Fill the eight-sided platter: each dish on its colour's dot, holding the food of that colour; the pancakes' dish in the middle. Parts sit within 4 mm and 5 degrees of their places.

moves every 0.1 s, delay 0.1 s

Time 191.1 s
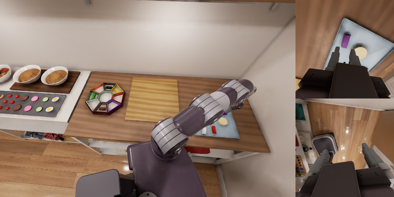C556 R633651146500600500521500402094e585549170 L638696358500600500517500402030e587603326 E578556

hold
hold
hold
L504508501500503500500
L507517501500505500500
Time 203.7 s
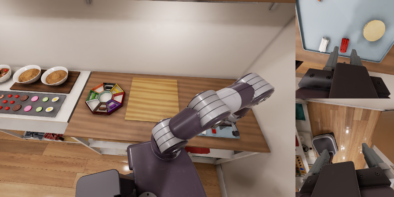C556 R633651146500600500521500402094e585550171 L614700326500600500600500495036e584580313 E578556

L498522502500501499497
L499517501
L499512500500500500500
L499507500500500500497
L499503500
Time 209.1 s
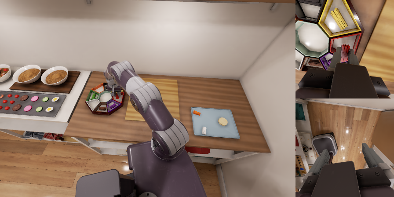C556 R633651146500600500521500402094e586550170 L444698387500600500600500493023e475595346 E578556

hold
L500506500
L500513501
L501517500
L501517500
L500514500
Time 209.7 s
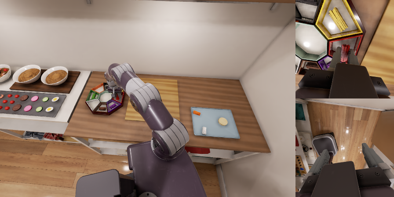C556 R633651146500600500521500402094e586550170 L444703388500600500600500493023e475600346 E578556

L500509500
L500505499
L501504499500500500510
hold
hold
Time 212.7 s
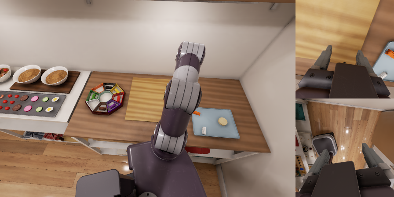C556 R633651146500600500521500402094e585550170 L547695363499600500600501493070e538571343 E578556

L563500484
L563500484
L563500484
L563501483
L563501484
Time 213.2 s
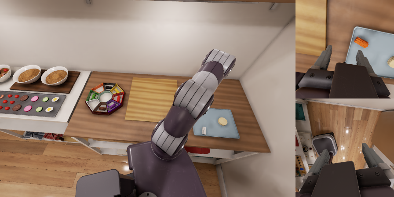C556 R633651146500600500521500402094e585550171 L580695354499600500600501493070e560573334 E578556

L563501484
L563502484
L563502484
L562502484
L556502486
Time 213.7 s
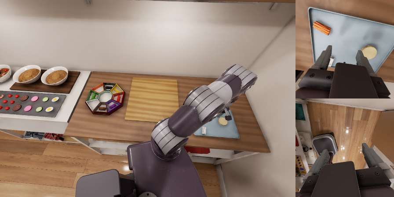C556 R633651146500600500521500402094e585550171 L613697346499600500600501493070e578582324 E578556

L549503487
L536504491
L523505494
L511503497
L503501500
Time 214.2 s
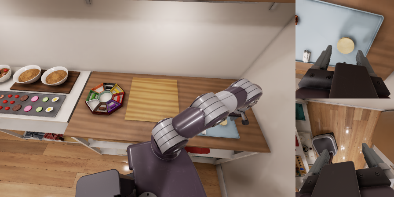C556 R633651146500600500520500402094e584550171 L633699341499600500600501493070e588593319 E578556

hold
hold
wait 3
L498499500
hold
hold
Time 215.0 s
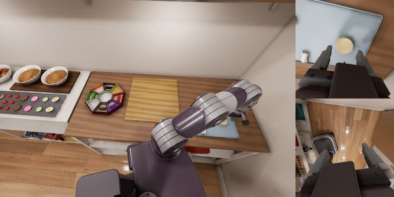C556 R633651146500600500521500402094e585550171 L634699341500600500600500493070e588594319 E578556

hold
L499502501500492500500
L499505501500484500500
L499506501500483499500
L499506500500485499497
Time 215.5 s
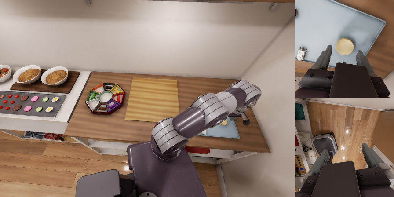C556 R633651146500600500521500402094e585550171 L634701341500600500600500508070e588595319 E578556

L498508500500491500496
L498511500
L499514500500500500497
L500514500
L499512500
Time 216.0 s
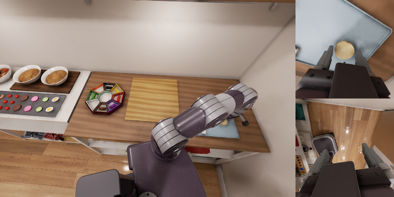C556 R633651146500600500521500402094e585550171 L633707342500600500598500519063e589600319 E578556

L499508500500500499497
hold
L499500500500500500497
hold
hold
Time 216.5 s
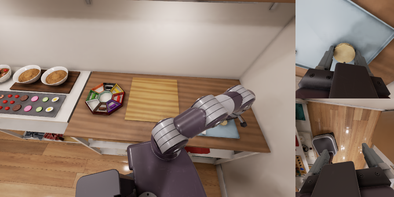C556 R633651146500600500521500402094e585550171 L633710342500600500598500519058e589603319 E578556

L499499500500500500497
hold
L499499500500500500496
L499499500500500500509
L499499500500500500497
L499499500500500499496
L499499500500500499509
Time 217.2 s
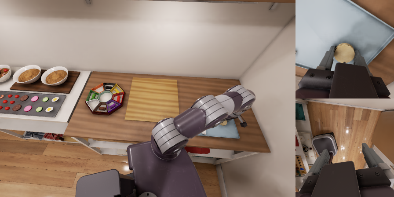C556 R633651146500600500521500402094e585550171 L633710342500600500598500519054e589603319 E578556

L499499500500500500497
hold
hold
hold
hold
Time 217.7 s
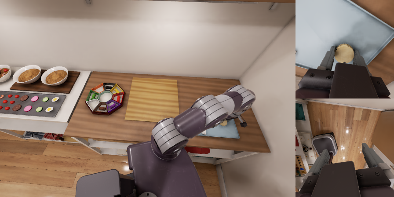C556 R633651146500600500521500402094e585550171 L633710342500600500598500519052e589603319 E578556

L499495500
L499489499
L499483499
L498479500
L490475503
L479474505
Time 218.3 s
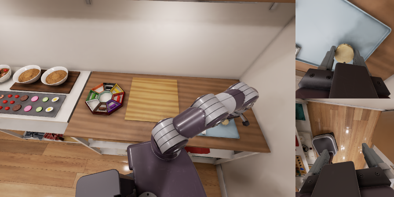C556 R633651146500600500521500402094e584550171 L633705341500600500598500519051e589597319 E578556

L464475508500499500497
L452478512500499501496
L442485514500500501509
L436493515500500501497
L435497515499499501509
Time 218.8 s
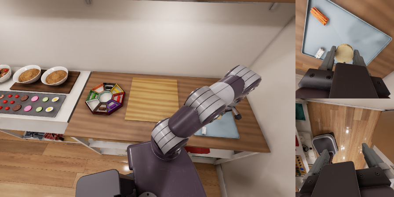C556 R633651146500600500520500402094e585550171 L617693345501600500598499520049e578579323 E578556

L435498516
L434498516
L434499515501499501500
L433499515
L434499516
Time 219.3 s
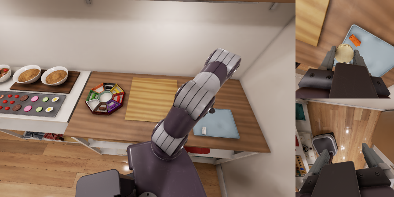C556 R633651146500600500521500402094e585550170 L579691354501600500598499521050e560570332 E578556

L434499516
L434500515
L433500515500499502500
L433500515
L433500515
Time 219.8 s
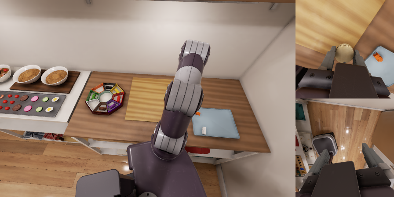C556 R633651146500600500521500402094e585550170 L545691362501600500598499522050e538568340 E578556

L433501515
L434501515500499501500
L433501515
L433501515
L434501515
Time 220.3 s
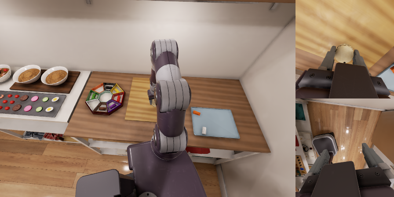C556 R633651146500600500521500402094e585550170 L510692370501600499597499523050e513569344 E578556

L434502515
L435502515501499502500
L440503513
L449503511
L462505508
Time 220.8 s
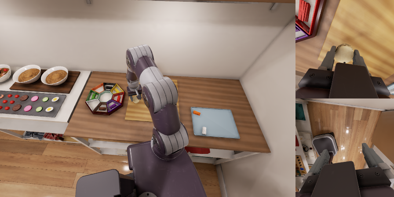C556 R633651146500600500521500402094e586550170 L477693377501600500597499524050e493576344 E578556

L475506505
L488504502
hold
L499499500
hold
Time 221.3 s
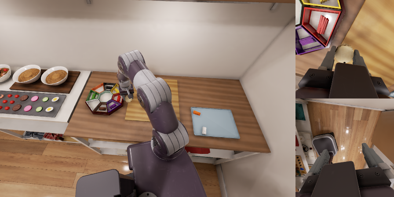C556 R633651146500600500521500402094e586550170 L465695380500600500597500524050e486581344 E578556

B499500500
B493502499
B482506497
B469511495
B457515494
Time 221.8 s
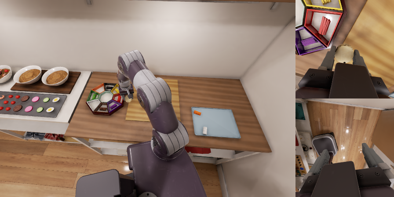C556 R633652146500600500521500402094e583550171 L464695380499600500597501524050e484582345 E578556

B448518493
B444520493
B442520492
B444519492
B449518493
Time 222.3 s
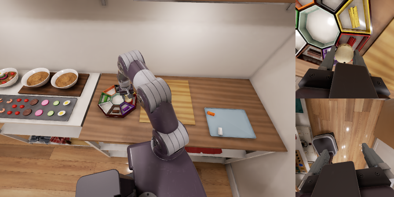C556 R634651146500600500520500402094e586550170 L466695380500600500597500524050e487581344 E578556

B457515494
B466512495
B479507497
hold
hold
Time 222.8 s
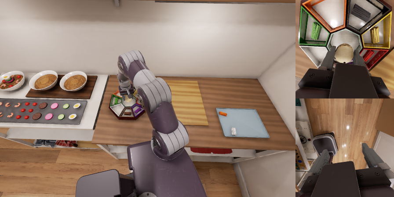C556 R634650146501600500520499402094e588550170 L467696380501600500597499524050e489581344 E578556

hold
hold
hold
hold
hold
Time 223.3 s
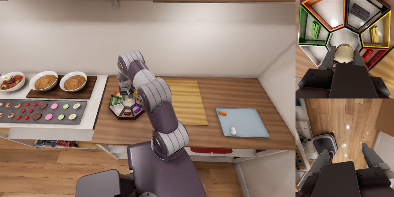C556 R633651146500600500521500402094e585550170 L465695380500600500597500524050e486581344 E578556

hold
L501501499
L500511500
L499521502
L500523501
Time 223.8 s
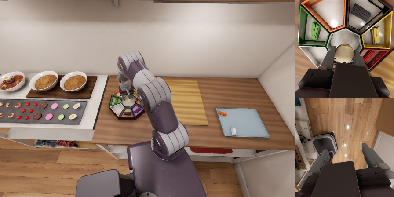C556 R633651146500600500521500402094e585550171 L465697380500600500597500524050e486583345 E578556

L500520500
L500514499
L500509499
L501506499
L500504500500499500518
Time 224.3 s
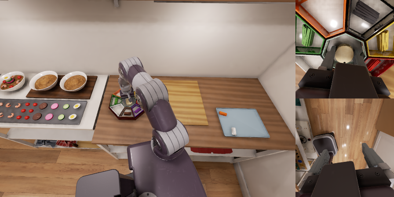C556 R633651146500600500521500402094e586550170 L465707380500600500597500524050e484591347 E578556

hold
L500500500500500500500
hold
L501498499
L501491499
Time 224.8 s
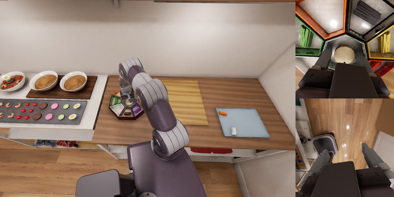C556 R633651146500600500521500402094e586550170 L465708380500600500597500524068e484593348 E578556

L500483499
L500477499
L502475499500500500497
L510479497500501500496
L520485493500502500500
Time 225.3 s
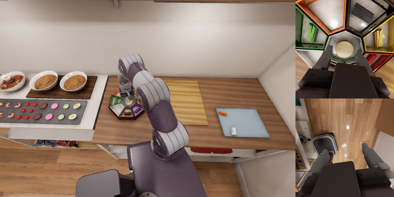C556 R633651146500600500521500402094e586550170 L465701380500600500597500524066e486585346 E578556

L534489489500503500497
L546492485500504500500
L555495482500504499497
L561496480499505499500
L564497479499505499497
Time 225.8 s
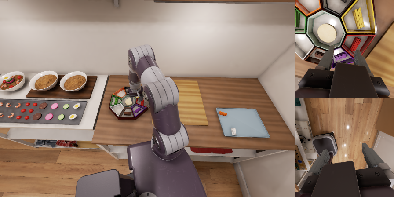C556 R633651146500600500521500402094e586550170 L482694375499600501598501519058e497575344 E578556

L564498479500505499500
L564498479500505499497
L563498479500506499500
L564499479499506499497
L564499479499505499500
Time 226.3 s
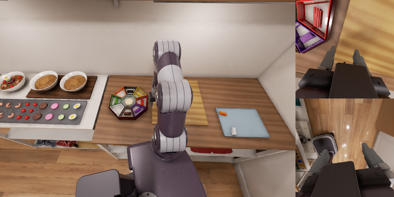C556 R633651146500600500521500402094e585550170 L516693364499600501599501510052e520569342 E578556

L564499479500505499497
L564499479500505499500
L564500479500505498497
L565500478499506498500
L564500478499506499497
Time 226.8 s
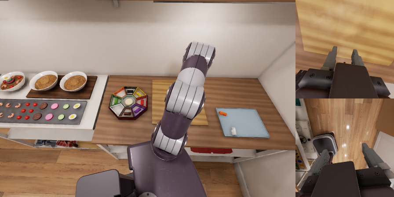C556 R633651146500600500521500402094e585550171 L553693353499600501600501499043e545568336 E578556

L565500478499505499500
L564500479500505498497
L564500479500505498500
L564500479499505498500
L564501479499506499500
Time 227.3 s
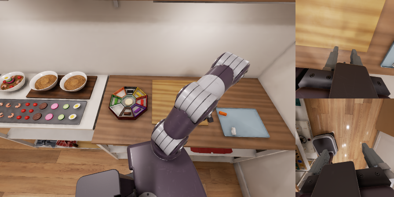C556 R633651146500600500521500402094e585550171 L587693342499600501599501489037e567571324 E578556

L564501479499506499500
L564501479499505498500
L563502479499505498500
L562502479500505499500
L557502481500505499500
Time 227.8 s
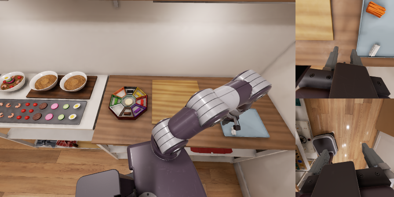C556 R633651146500600500521500402094e585550171 L621694331499600500598501480037e583580314 E578556

L549503484500504499500
L536505489500503499500
L524506493500502498500
L511503496
L503500499
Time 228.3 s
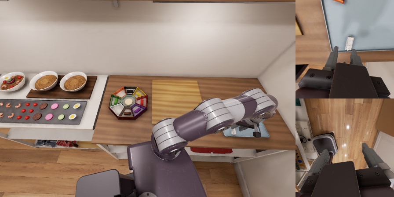C556 R633652146500600500521500402094e584550171 L643696324499600501596501474037e593594307 E578556

L500499501
hold
hold
hold
L504508502499500500500
L508516504499500500497
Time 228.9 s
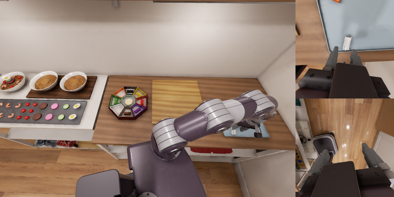C556 R633651146500600500521500402094e584550171 L645697323500600500596500473037e593595307 E578556

L506520503
L502519501500500500497
L499517500
L498515500
L499512500
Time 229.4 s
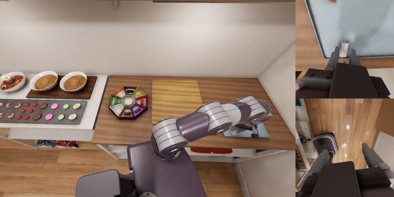C556 R633651146500600500521500402094e584550171 L647706324499600499596501473031e595606308 E578556

L499508500500500499497
hold
L499500500500500500497
hold
L499499500500500500497
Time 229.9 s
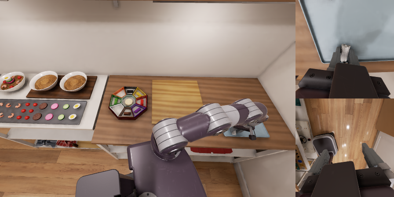C556 R633651146500600500521500402094e584550171 L647711324500600500596500473025e595610308 E578556

hold
hold
L499494501500500500497
L499488501
L499482500
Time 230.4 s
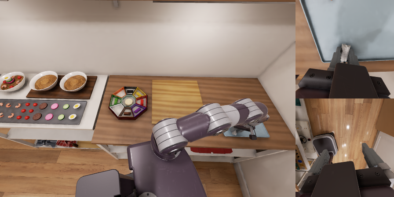C556 R633651146500600500521500402094e584550171 L647710324499600500596500473023e595609308 E578556

L497479500
L489478502500499500500
L478480505500497500500
L463482508500495500500
L451484510500493500500
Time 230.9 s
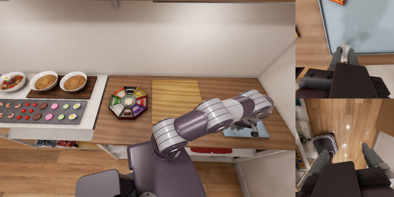C556 R633652146500600500521500402094e584550171 L641699326500600500597500476023e593597309 E578556

L441489512500491500500
L436495513500490501500
L433498513500490501500
L433498513500490501500
L432498514500490501500
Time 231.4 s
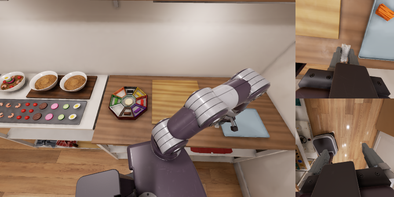C556 R633651146500600500520500402094e585550171 L609695332501600500600499493023e580578315 E578556

L432498514500491501500
L433498513500491501500
L432499513500490501500
L432499514500490501500
L432500514500490501500
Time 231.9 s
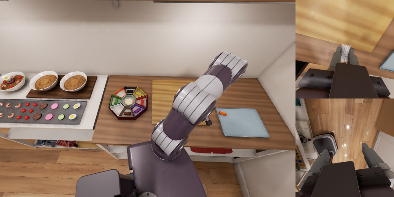C556 R633651146500600500521500402094e585550171 L577694338501600500600499508023e563569324 E578556

L432500513500490501500
Re500499500 L431500513500490501500e450499512
Re500498500 L431500513500490501500e445501505
L430500513500490501500e446501506
L430500513500490501500e448500508
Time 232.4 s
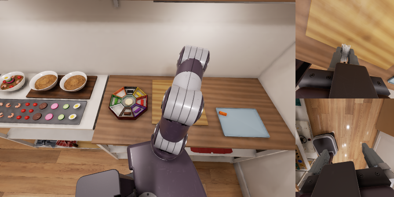C556 R633651146500600500520500402094e585549170 L539694345501600500596499528023e537568332 E578556

L431500513500490501500e449501507
Re500499500 L431501514500490501500e450503504
L431501512500490502500
L431501512500490502500
L432501513500490502500
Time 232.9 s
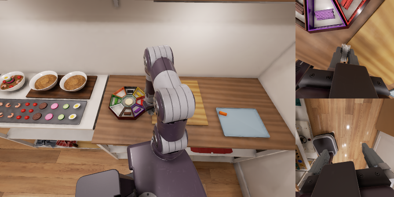C556 R633651146500600500521500402094e586549170 L507694351501600500590499544023e510569334 E578556

L431501513500490501500
L431501512500490501500
L432502512500490502500
L433502512500491502500
L440502511500492501500
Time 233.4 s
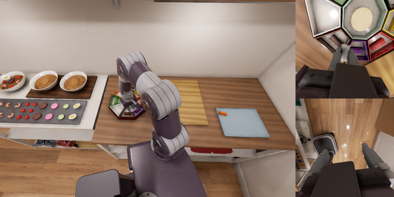C556 R633651146500600500521500402094e586549170 L468695358501600500579499561023e488574333 E578556

L448503510500492501500
L461505508500494502500
L475505505500497502500
L487503502500498501500
hold
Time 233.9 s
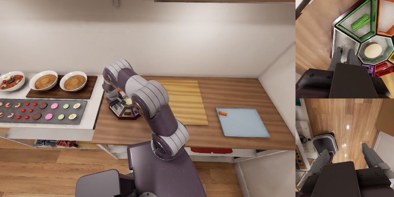C556 R633651146500600500521500402094e586549170 L447697362500600499573500569023e476583333 E578556

hold
hold
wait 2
L501499500
hold
hold
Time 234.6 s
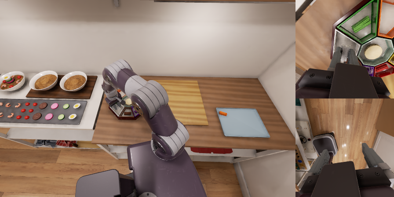C556 R633651146500600500521500402094e586549170 L447697362500600499572500569023e475584333 E578556

hold
L504507497
L506514494
L505518496
L502518498
L501516499
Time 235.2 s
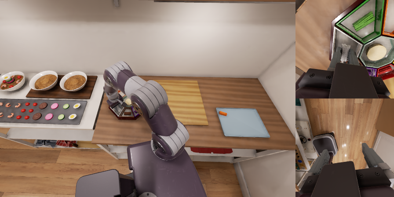C556 R633651146500600500521500402094e586549170 L448702361500600500572500569023e475587334 E578556

L501513499
L501510500
L501508500500500500510
hold
hold
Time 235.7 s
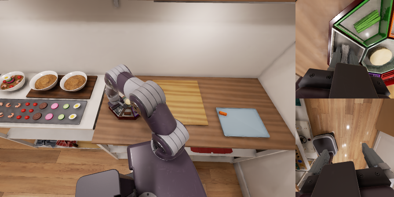C556 R633651146500600500521500402094e586549171 L448707361500600500572500569028e474591335 E578556

hold
L500498500
L500491499
L500483499
L500477500
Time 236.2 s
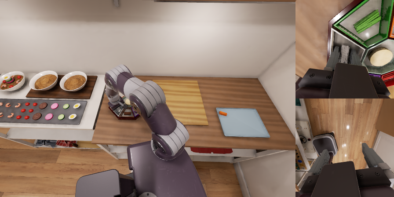C556 R633651146500600500521500402094e586549170 L448708361500600500572500569033e474590334 E578556

L502475500500500500503
L510480499
L521489499500499500500
L534494499500498500500
L546496499500497499500
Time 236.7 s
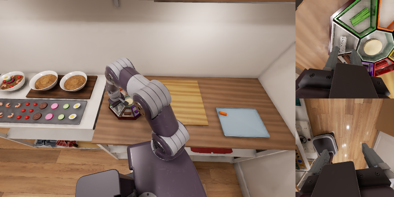C556 R633651146500600500521500402094e586549171 L453697361499600500572500570036e478581333 E578556

L556497499500496499500
L561498499500496499500
L563498498500496499500
L563498498500496499500
L564499498500497499500
